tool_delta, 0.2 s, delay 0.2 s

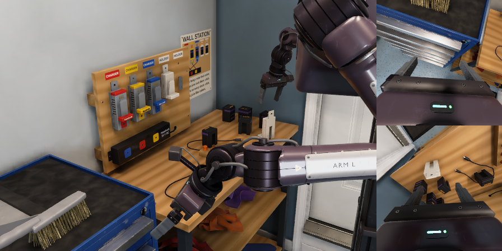R 339 522 1573, -17 97 18, -86 -6 -50, 82. L -59 501 701, -60 76 23, 34 -1 94, 110. Base. Camera 719, -1 37 93, 100 3 0

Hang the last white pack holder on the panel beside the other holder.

R517476545503499486500 L500500500 B500500500
